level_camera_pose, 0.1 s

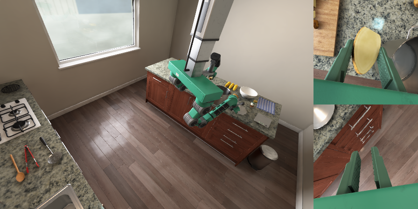R 967 930 1013, 60 79 12, 19 1 -98, 22. L 880 897 1664, 31 88 36, 75 1 -66, 45. Base. Camera 2066, 7 66 75, 99 -10 0
R742733503560579512519501402022 L720724666531588536575501434045 B500500500

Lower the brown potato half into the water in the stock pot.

R742732503560579512519501402022 L731725654534589530567500425040
